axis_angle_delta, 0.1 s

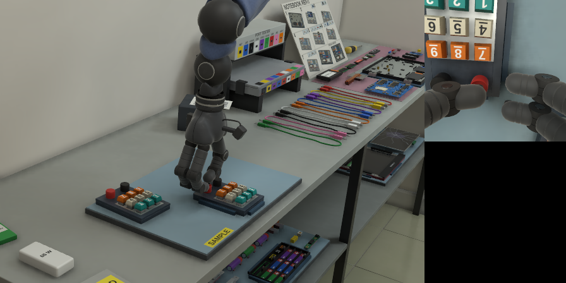R 649 141 55, 1 0 -100, 2 100 0, 17, tips 0 -21 159, 15 19 161, -15 18 159. Base. Camera 38 1236 654, 44 -82 -37, -86 -50 7

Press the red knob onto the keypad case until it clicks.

position: -0.1 0.0 -1.1; rotation: -0.89 -0.27 -0.38 0.1; thumb: 0.0 0.0 0.0; index: 0.0 0.0 -0.1; middle: 0.0 0.0 0.0
